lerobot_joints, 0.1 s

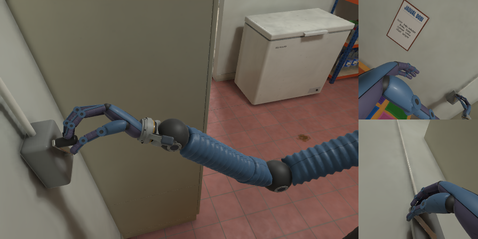R joints 54 11 1 81 2 -20 57, 1042 -352 1307, 92 38 -3, 30 -67 68, 20, tips 15 23 145, 24 54 141, 6 61 142, -10 54 137. L joints 69 47 -23 134 -132 84 -53, 605 175 1437, 54 -82 -18, -83 -55 3, 116, tips 15 27 139, 23 -111 142, 6 -111 142, -11 -111 137. Torso joints 383. Camera 905 23 1662, -18 -71 -68, -96 27 -2
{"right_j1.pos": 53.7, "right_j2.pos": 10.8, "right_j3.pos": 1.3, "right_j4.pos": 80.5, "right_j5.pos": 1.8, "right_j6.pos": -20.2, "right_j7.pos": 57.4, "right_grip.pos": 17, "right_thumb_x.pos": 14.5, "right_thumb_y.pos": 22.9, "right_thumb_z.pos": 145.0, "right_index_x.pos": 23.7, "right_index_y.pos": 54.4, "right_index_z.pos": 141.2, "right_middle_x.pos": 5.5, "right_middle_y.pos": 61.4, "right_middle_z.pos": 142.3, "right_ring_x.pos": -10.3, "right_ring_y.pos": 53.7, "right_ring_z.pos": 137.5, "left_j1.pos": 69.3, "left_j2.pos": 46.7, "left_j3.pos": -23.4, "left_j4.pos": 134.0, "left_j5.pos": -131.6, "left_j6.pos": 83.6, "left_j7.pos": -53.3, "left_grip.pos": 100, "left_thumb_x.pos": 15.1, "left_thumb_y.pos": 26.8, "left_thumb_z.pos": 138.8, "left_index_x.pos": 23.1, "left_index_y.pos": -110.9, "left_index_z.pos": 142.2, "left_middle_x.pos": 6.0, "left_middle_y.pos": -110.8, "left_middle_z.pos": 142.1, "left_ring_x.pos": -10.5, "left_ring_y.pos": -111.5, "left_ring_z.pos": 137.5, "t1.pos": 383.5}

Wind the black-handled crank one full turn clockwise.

{"right_j1.pos": 55.5, "right_j2.pos": 3.1, "right_j3.pos": 12.1, "right_j4.pos": 79.6, "right_j5.pos": -1.2, "right_j6.pos": -22.5, "right_j7.pos": 62.3, "right_grip.pos": 5, "right_thumb_x.pos": 18.3, "right_thumb_y.pos": 71.3, "right_thumb_z.pos": 136.3, "right_index_x.pos": 19.8, "right_index_y.pos": 35.0, "right_index_z.pos": 131.4, "right_middle_x.pos": 5.4, "right_middle_y.pos": 46.8, "right_middle_z.pos": 135.8, "right_ring_x.pos": -10.3, "right_ring_y.pos": 53.7, "right_ring_z.pos": 137.5, "left_j1.pos": 69.6, "left_j2.pos": 46.5, "left_j3.pos": -23.6, "left_j4.pos": 133.9, "left_j5.pos": -131.7, "left_j6.pos": 83.8, "left_j7.pos": -53.3, "left_grip.pos": 100, "left_thumb_x.pos": 15.1, "left_thumb_y.pos": 26.8, "left_thumb_z.pos": 138.8, "left_index_x.pos": 23.1, "left_index_y.pos": -110.9, "left_index_z.pos": 142.2, "left_middle_x.pos": 6.0, "left_middle_y.pos": -110.8, "left_middle_z.pos": 142.1, "left_ring_x.pos": -10.6, "left_ring_y.pos": -111.5, "left_ring_z.pos": 137.5, "t1.pos": 382.7}
